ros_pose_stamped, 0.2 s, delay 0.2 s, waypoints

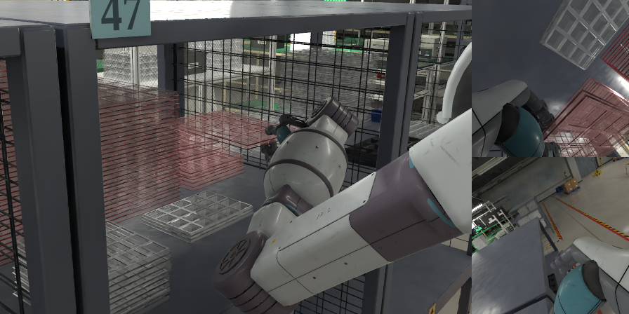R 441 -339 1434, 80 -29 -52, -39 -91 -9, 119, tips 21 -14 152, 30 130 154, 6 130 155. L 768 -251 1002, 91 -41 9, -9 2 100, 13, tips 22 -40 153, 32 -72 154, 6 -73 154. Camera -20 819 1363, 61 -73 -30, -76 -65 2
right_pose: {position: {x: 0.4406, y: -0.3394, z: 1.4340}, orientation: {x: 0.850, y: -0.198, z: 0.485, w: 0.060}}
right_gripper: {position: 0.1190}
right_thumb: {thumb_x: 0.0213, thumb_y: -0.0136, thumb_z: 0.1519}
right_index: {index_x: 0.0300, index_y: 0.1296, index_z: 0.1536}
right_middle: {middle_x: 0.0057, middle_y: 0.1302, middle_z: 0.1545}
left_pose: {position: {x: 0.7684, y: -0.2514, z: 1.0021}, orientation: {x: 0.572, y: 0.359, z: 0.406, w: 0.616}}
left_gripper: {position: 0.0129}
left_thumb: {thumb_x: 0.0219, thumb_y: -0.0396, thumb_z: 0.1526}
left_index: {index_x: 0.0316, index_y: -0.0724, index_z: 0.1543}
left_middle: {middle_x: 0.0062, middle_y: -0.0734, middle_z: 0.1540}

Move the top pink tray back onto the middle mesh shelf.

right_pose: {position: {x: 0.4397, y: -0.3391, z: 1.4338}, orientation: {x: 0.849, y: -0.198, z: 0.485, w: 0.060}}
left_pose: {position: {x: 0.6808, y: -0.2512, z: 0.9980}, orientation: {x: 0.571, y: 0.359, z: 0.409, w: 0.615}}
left_gripper: {position: 0.0000}
left_thumb: {thumb_x: 0.0257, thumb_y: -0.0714, thumb_z: 0.1397}
left_index: {index_x: 0.0294, index_y: -0.0508, index_z: 0.1453}
left_middle: {middle_x: 0.0065, middle_y: -0.0623, middle_z: 0.1489}
